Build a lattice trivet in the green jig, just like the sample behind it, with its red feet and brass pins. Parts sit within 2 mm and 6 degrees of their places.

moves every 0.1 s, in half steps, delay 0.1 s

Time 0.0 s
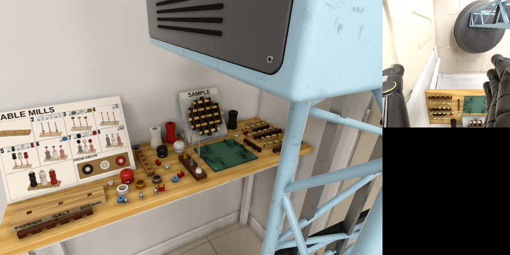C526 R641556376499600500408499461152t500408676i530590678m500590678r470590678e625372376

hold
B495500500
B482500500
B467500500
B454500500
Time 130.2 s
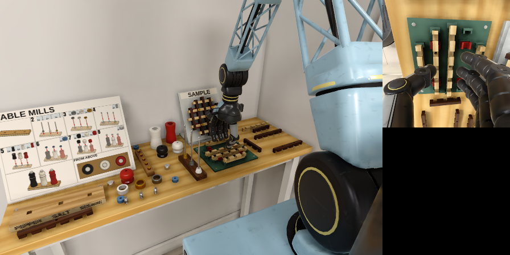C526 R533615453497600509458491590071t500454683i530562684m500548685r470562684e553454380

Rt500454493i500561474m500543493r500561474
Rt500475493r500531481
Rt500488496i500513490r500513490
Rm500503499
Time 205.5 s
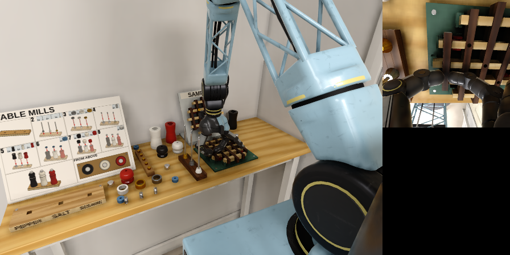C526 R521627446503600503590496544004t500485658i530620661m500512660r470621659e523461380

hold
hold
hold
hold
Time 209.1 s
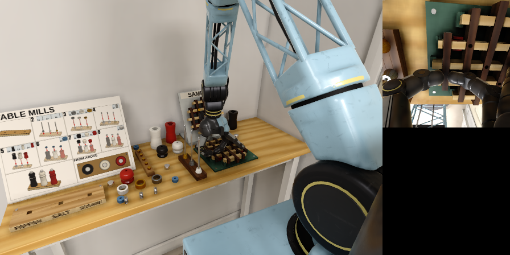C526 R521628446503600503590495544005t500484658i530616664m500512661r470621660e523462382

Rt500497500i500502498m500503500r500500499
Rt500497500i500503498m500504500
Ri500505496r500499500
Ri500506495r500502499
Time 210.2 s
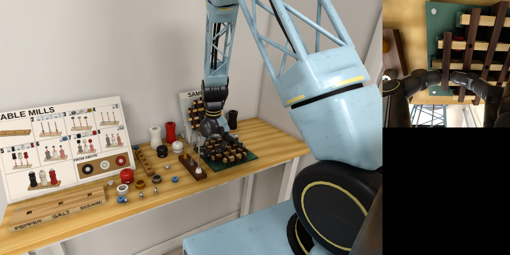C526 R521629446503600503590495544013t500481658i530622660m500517661r470624657e523462382

R500476500
R500450500t500498500
R500426500t500499500m500501500
R502408499
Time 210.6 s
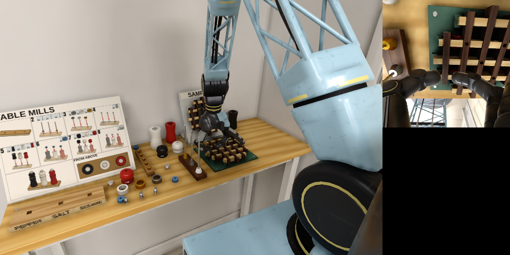C526 R521619446503600504590496544018t500478658i530622660m500520660r470624657e524457375

R502398499
R497394500
R493394498
R467416489
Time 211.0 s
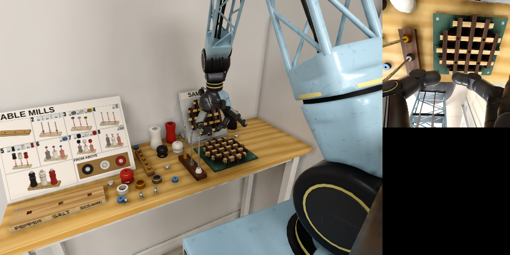C526 R520597446503600504590495544018t500478658i530622660m500520660r470624657e529447361

R431448478
R404476469
R397490468
R399498469498504501500
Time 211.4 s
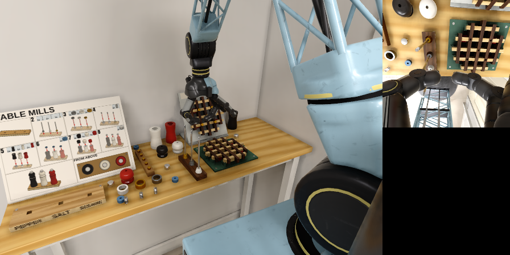C526 R506589441504600504590495544018t500478658i530622660m500520660r470624657e528445354

R399500469498512501500
R401502469498522501500
R407500470498530501500
R411500471498534501500
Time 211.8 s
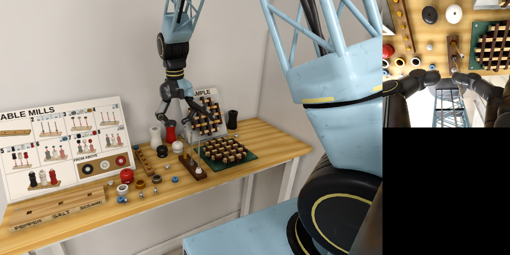C526 R482589434504600503595495530018t500478658i530622660m500520660r470624657e517447350

R411502471498534501500
R411506471498534501500
R413514473498534501500
R431540478498528501500
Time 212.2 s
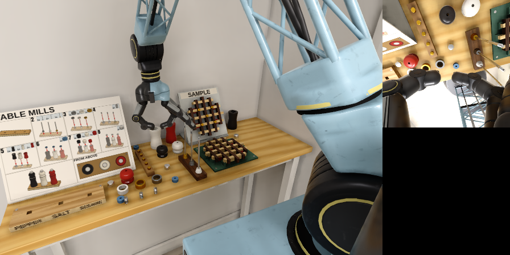C526 R466590428504600501600496508018t500478658i530622660m500520660r470624657e509450348

R456572486498518501500
R482596495498508501500
R494604500
R500600500501500502500
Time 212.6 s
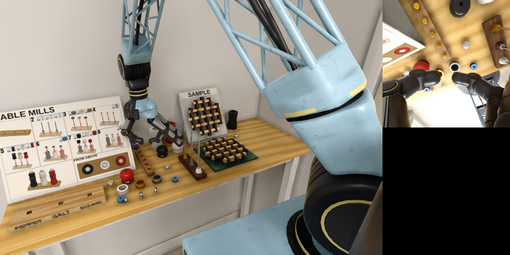C526 R457606426505600499600495496018t500478658i530622660m500520660r470624657e498457351

R503594500
R503574500
R503550500
R503524500
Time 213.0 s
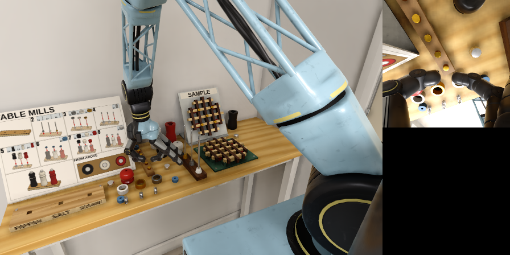C526 R457624426504600500600496496018t500478658i530622660m500520660r470624657e490466359

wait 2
R500500500
hold
R502506499
R502516496
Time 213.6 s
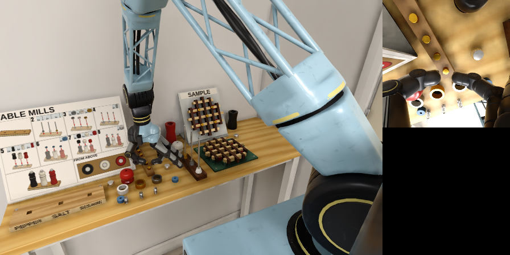C526 R458626426504600500600496496018t500478658i530622660m500520660r470624657e489468361

R502522496
R499522498
R500514500
hold
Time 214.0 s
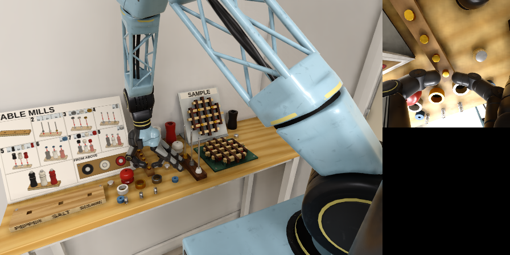C526 R458630425504600500600496496018t500478658i530622660m500520660r470624657e487470362

hold
Rt500501500i500503497
Rt500504500m500496500
Rt500505500m500495500
hold
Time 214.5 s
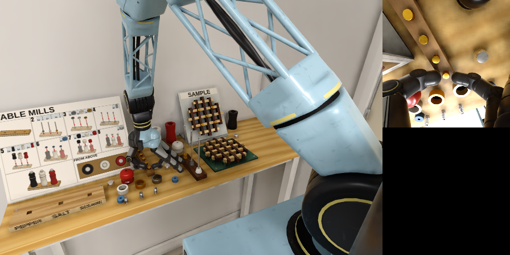C526 R458631425504600500600496496015t500480658i530621660m500518660r470624657e487470362

Rt500504500m500495500
Rt500503500m500495500
Rt500498500m500499500
Rt500500499i500503497m500498498r500499501
R500502500t500501498i500500499m500496497r500496503
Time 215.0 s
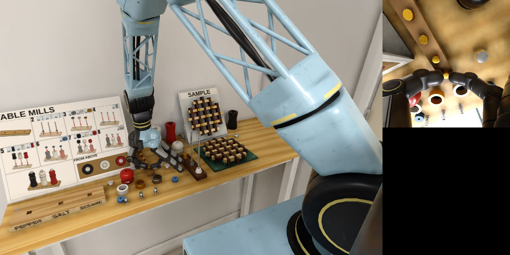C526 R458631425504600500600496496008t500483658i530621660m500514660r470624657e487470362

Ri500498502r500495505
Rt500503499i500498502r500494505
Ri500499501r500494505
Ri500499501r500492506
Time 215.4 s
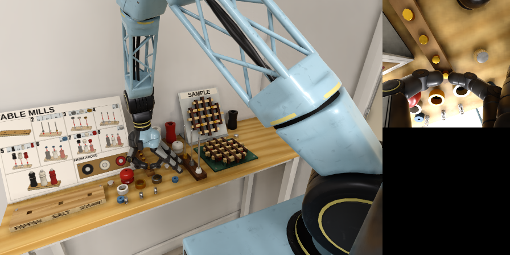C526 R458631425504600500600496496006t500483657i530617664m500513659r470620661e487470362

Rr500492506
Rr500492505
R501498502i500499501r500494504
R501492502
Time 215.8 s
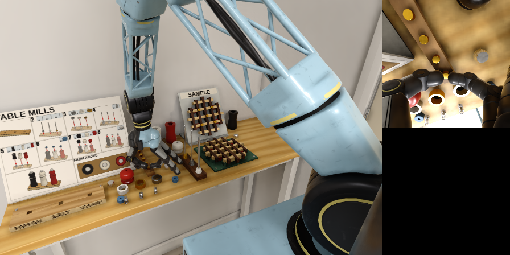C526 R458631425504600500600496496006t500484657i530616664m500513659r470610668e487470362

R500480500
R502470499t500503499i500498501m500495499r500497502
R502464499i500497502m500495498r500495503
R500462500t500504498i500497502m500494498r500494504
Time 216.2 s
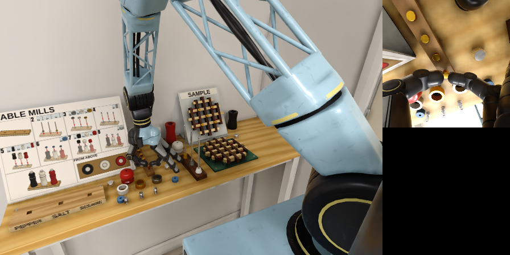C526 R458627425504600500600496496006t500484657i530614666m500513659r470608670e488468360

R501444502t500505498i500499501m500493497r500493504e527472482
R504420502500498500500i500499500r500494503
R512400505500494500500
R518392508499490498500t500505497r500497501
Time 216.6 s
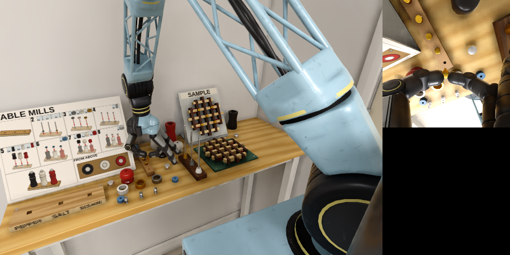C526 R458615425504600500600496496005t500484658i530608670m500512660r470600674e494461356

R530394513499488498500i500495503r500496501
R544398520499488498500i500492504r500497501
R565414528499488498500
R580434537499488498500
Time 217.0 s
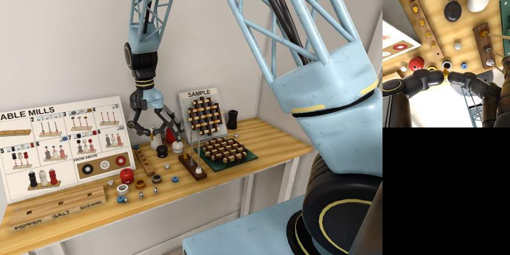C526 R464593428504600501600496504005t500484658i530604672m500512660r470595676e507451349

R593460543500488500500i500495502
R602480547500488500500i500495502
R603492548499488498500
R603498551500488497500
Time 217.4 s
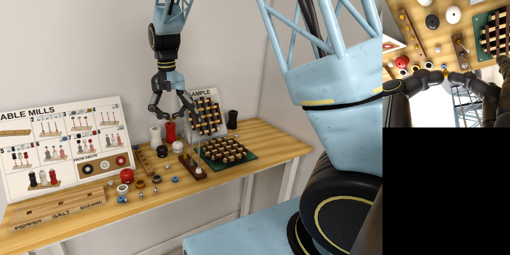C526 R483583437503600501599497514005t500484658i530597675m500512660r470595676e518447349

R601500552502488499500
R603500554500488500500
R602500557500488500500
R599500559502488499500
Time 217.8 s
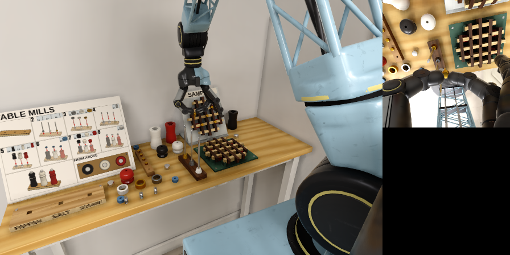C526 R507582449503600501597497524005t500484658i530595676m500512660r470595676e526447357

R597504559502488499500
R594510562502488499500
R585534558502488499500
R572562549502488499500
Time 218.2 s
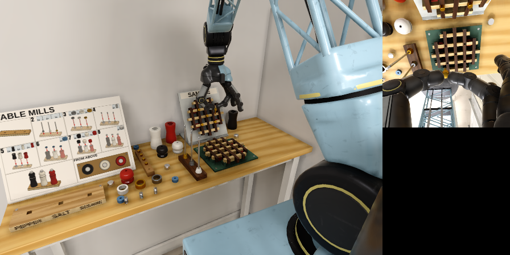C526 R525583461503600501595496532005t500484658i530595676m500512660r470595676e530449364

R553588536502488499500
R535602525502488499500
R522604516502490499500
R511602506
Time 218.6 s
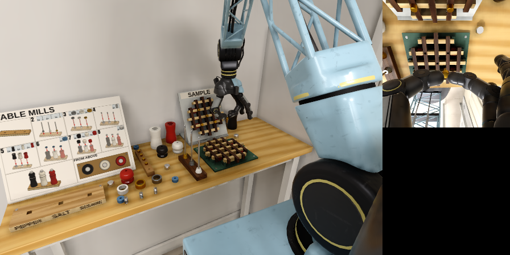C526 R537600469504600501591496540005t500484658i530595676m500512660r470595676e532457379

R504582502503498500500
R500558500
R499528498
R497512497
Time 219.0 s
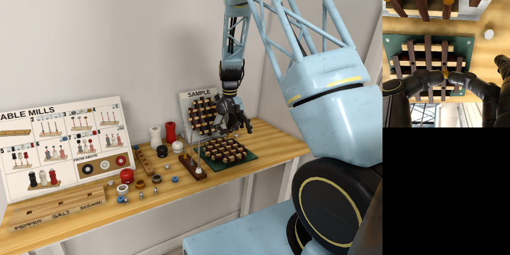C526 R539618471504600502590496543005t500484658i530595676m500512660r470595676e531465389

hold
hold
hold
hold
hold
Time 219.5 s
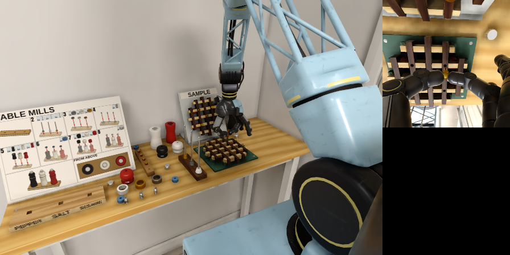C526 R539619470504600503590495543005t500484658i530595676m500512660r470595676e531465389

R501500502498498501500
R501502502498498504500
R501506502
R500510500
R499510498
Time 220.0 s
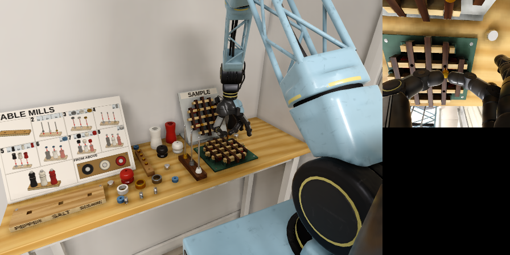C526 R539620470502600502590497543005t500484658i530595676m500512660r470595676e532466391

R500510500
R500510500
R500510500
R500510500
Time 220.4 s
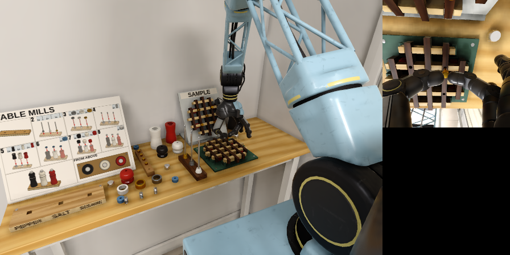C526 R539622470502600502590497543005t500484658i530595676m500512660r470595676e532467392

R502510499
R500510500
R500508500
R500508500
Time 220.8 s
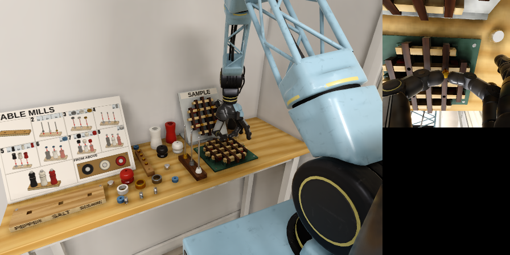C526 R539624470502600502590497543005t500484658i530595676m500512660r470595676e532468393

R500510500
R500510500
R500508500
hold
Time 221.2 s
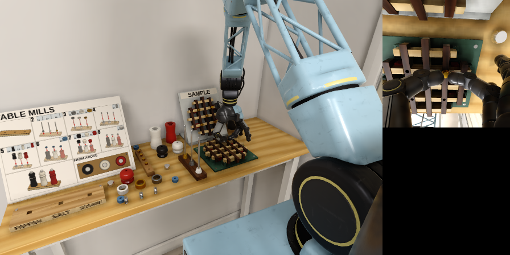C526 R539626470502600502590497543005t500484658i530595676m500512660r470595676e532469394

hold
R500500500
hold
hold
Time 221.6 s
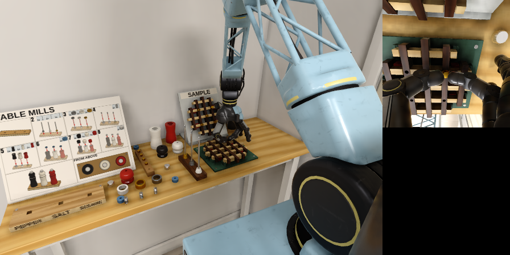C526 R539627470502600502590497543005t500484658i530595676m500513660r470595676e532469394

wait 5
Rm500494497
Rt500502499m500498499
Rt500499500m500501500
hold
Rt500498500m500501500
Rt500498500m500502500
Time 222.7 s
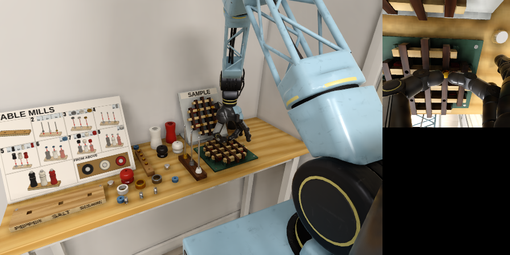C526 R539627470502600502590497543006t500484658i530595676m500513660r470595676e532469394

Rt500497500m500503500
Rt500495500i500510495m500506500r500510495
Rt500496500i500517491r500517491
Ri500517491r500517490
Ri500516489r500516489
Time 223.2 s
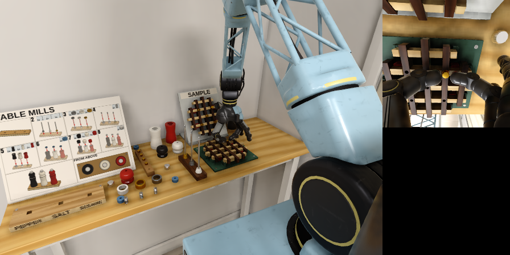C526 R539627470502600502590497543017t500479658i530606670m500519660r470606670e532469394

Ri500514490r500514490
Ri500511491
Ri500507494r500507495
hold
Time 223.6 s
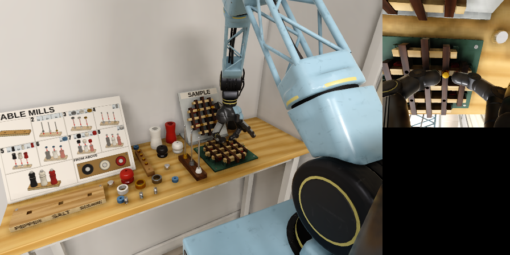C526 R539627470502600502590497543018t500478658i530623659m500519660r470622659e532469394

hold
R500484500i500503497r500502498
R499464498
R495436497i500503497
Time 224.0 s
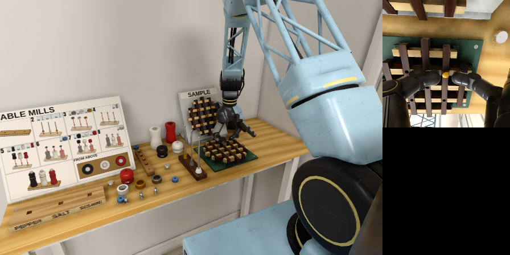C526 R539626470502600502590497543018t500478658i530620661m500519660r470623659e532469394

R486414493500502500500i500503497
R471402488499504498500i500503497
R456402480499506498500i500503497
R437414473499508498500i500503497
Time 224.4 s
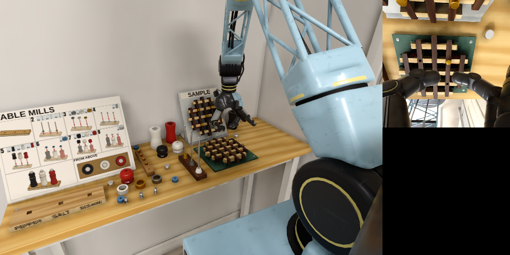C526 R535606468502600502591497542018t500478658i530617663m500519660r470623659e530458380

R424426468497508500500
R410444461497506500500i500505496
R404458459499506498500
R398472456500506500500
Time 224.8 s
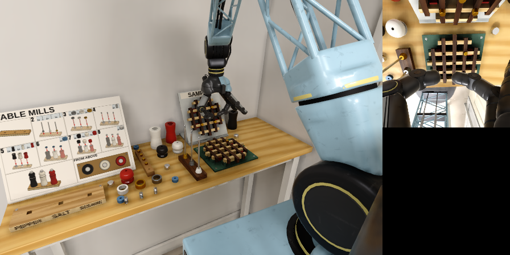C526 R521593462503600502593497537018t500478658i530616665m500520660r470623659e527453370

R395482456498506501500i500505496
R394490455498506501500i500505496
R394496455499506498500
R394500455499508498500
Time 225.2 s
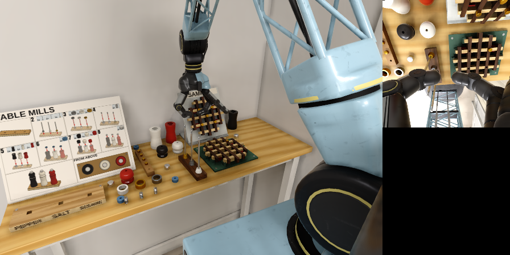C526 R499588453503600502595497532018t500478658i530622660m500520660r470623659e520451361

R395502456498508501500
R395500456498506501500
R395500453500506500500
R394506455500506500500
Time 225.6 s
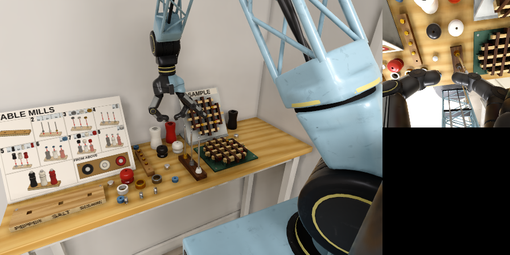C526 R477588443504600501596496527018t500478658i530625657m500520660r470623659e511452356

R401516456500506500500
R424546468498504501500
R449576478
R476600491
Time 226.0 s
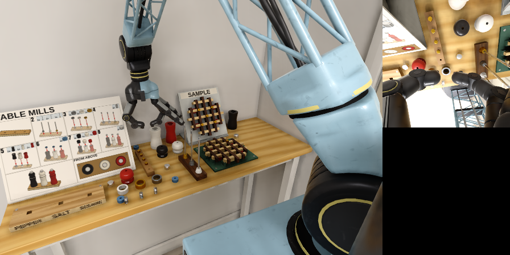C526 R457593434505600501597495523018t500478658i530625657m500519660r470623659e501456353

R495608497501500502500
R503608500
R504598502
R501574502
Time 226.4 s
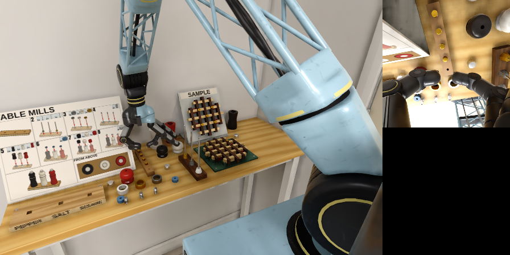C526 R453615433504600501597496523018t500478658i530625657m500519660r470623659e492465360

R503548500
R503522500
hold
hold
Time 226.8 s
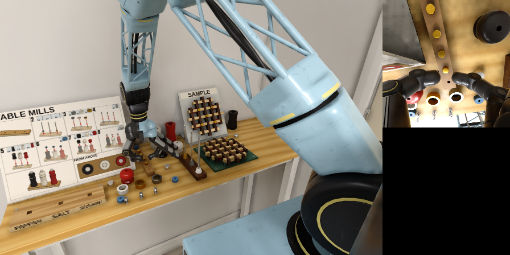C526 R453626433504600501597496523018t500478658i530625657m500519660r470623659e488471364

hold
R503508500500502500500
R503518500
R500522500
